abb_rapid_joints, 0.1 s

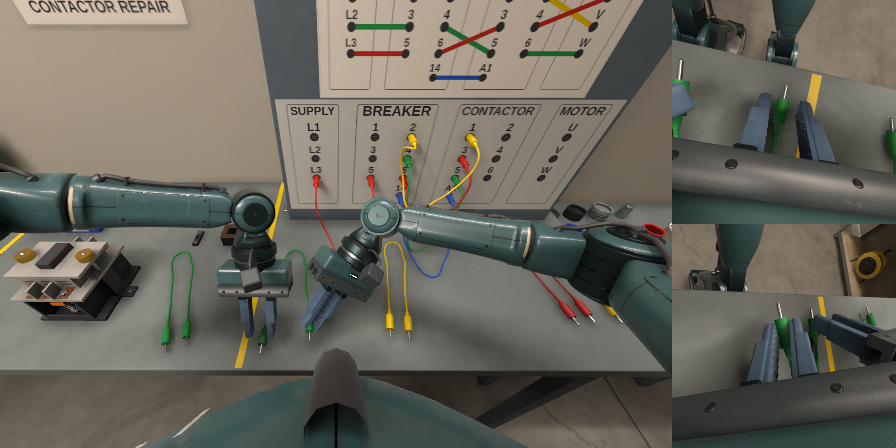R joints 67 26 -87 94 117 -67 -138, 330 40 57, -53 55 -65, -3 75 67, 12. L joints 88 35 -109 104 111 -82 -116, 323 131 40, -49 1 -87, 1 100 0, 26. Torso joints 363. Base. Head 0 44. Camera 111 0 495, 72 0 -69, 0 -100 0
T_ROB_R: MoveAbsJ [66.8,25.9,-86.6,94.4,117.0,-67.5,-137.8], vmax, fine, tool0;
T_ROB_R: g_MoveTo 12.1;
T_ROB_L: MoveAbsJ [88.1,34.7,-109.4,104.4,110.9,-82.3,-116.2], vmax, fine, tool0;
T_ROB_L: g_MoveTo 26.4;
Set_torso [362.9];
Set_base [0.0,0.0,0.0];
Set_head [0.0,44.0];

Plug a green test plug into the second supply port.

T_ROB_R: g_MoveTo 0.4;
T_ROB_L: MoveAbsJ [86.2,33.8,-109.9,102.6,109.3,-81.4,-117.4], vmax, fine, tool0;
Set_base [0.0,0.1,0.0];
